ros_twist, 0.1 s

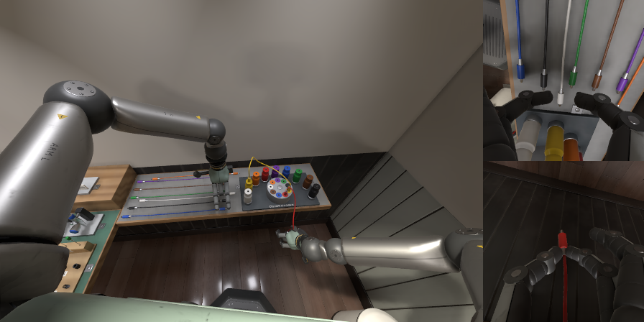R 454 -197 693, 53 13 -84, -42 90 -13, 2, tips 0 -10 145, 23 42 147, 0 9 146, -23 41 147. L 541 128 909, 0 0 -100, 97 23 0, 25, tips 0 22 129, 23 -103 129, 0 -20 131, -23 -102 129. Base. Camera 135 6 1514, 69 6 -72, 8 -100 0

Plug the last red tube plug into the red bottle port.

right_twist: {linear: {x: -0.042, y: -0.008, z: 0.176}, angular: {x: 0.08, y: 0.10, z: 0.15}}
right_gripper: {position: 0.000}
right_thumb: {thumb_x: 0.000, thumb_y: 0.000, thumb_z: 0.000}
right_index: {index_x: 0.000, index_y: 0.000, index_z: 0.000}
right_middle: {middle_x: 0.000, middle_y: 0.000, middle_z: 0.000}
right_ring: {ring_x: 0.000, ring_y: 0.000, ring_z: 0.000}
left_twist: {linear: {x: 0.000, y: 0.000, z: 0.000}, angular: {x: 0.00, y: 0.00, z: 0.00}}
left_gripper: {position: 0.025}
left_thumb: {thumb_x: 0.000, thumb_y: 0.000, thumb_z: 0.000}
left_index: {index_x: 0.000, index_y: 0.000, index_z: 0.000}
left_middle: {middle_x: 0.000, middle_y: 0.000, middle_z: 0.000}
left_ring: {ring_x: 0.000, ring_y: 0.000, ring_z: 0.000}
cmd_vel: {linear: {x: 0.000, y: 0.000}, angular: {z: 0.00}}
